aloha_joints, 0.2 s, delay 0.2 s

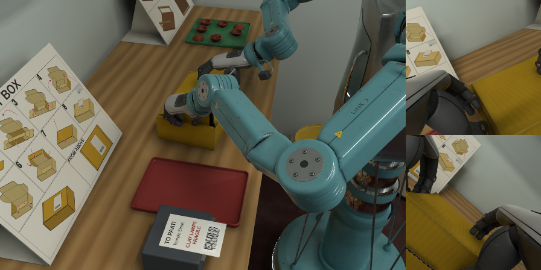R joints 71 14 -94 111 12 -102 100, 468 -12 106, 26 -3 -96, 96 -12 26, 67, tips 15 6 125, 21 87 126, 5 89 125. L joints 52 44 -61 106 44 -52 60, 519 119 88, -4 -42 -91, -99 11 0, 21, tips 15 -29 124, 20 -65 125, 4 -65 126. Torso joints 315. Base. Camera 311 893 700, 16 -76 -64, -98 -21 0
[0.906, 0.767, -1.069, 1.848, 0.761, -0.908, 1.050, 0.22, 0.015, -0.029, 0.124, 0.020, -0.065, 0.125, 0.004, -0.065, 0.126, 1.240, 0.250, -1.646, 1.946, 0.204, -1.775, 1.747, 0.69, 0.015, 0.006, 0.125, 0.021, 0.087, 0.126, 0.005, 0.089, 0.125, 0.315, 0.000, 0.000, 0.000]

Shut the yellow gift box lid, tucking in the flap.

[0.933, 0.807, -1.051, 1.885, 0.809, -0.937, 1.033, 0.44, 0.011, -0.016, 0.125, 0.021, -0.073, 0.126, 0.004, -0.072, 0.126, 1.247, 0.269, -1.556, 1.889, 0.410, -1.712, 1.677, 0.71, 0.015, 0.005, 0.124, 0.021, 0.088, 0.126, 0.005, 0.090, 0.125, 0.315, 0.000, 0.000, 0.000]
